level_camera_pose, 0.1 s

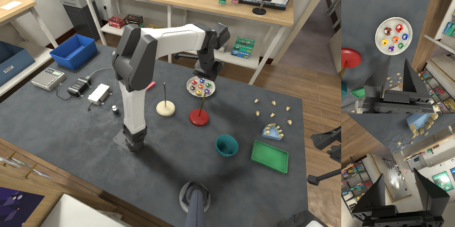R 523 508 223, 28 45 85, -87 -25 42, 75. L 140 501 565, 31 91 26, 52 -39 76, 36. Camera 634, 0 83 56, 100 0 0
R631627306528545585413475542075 L535625391531591526552461576036

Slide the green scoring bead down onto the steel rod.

L539627394526593525564464568036
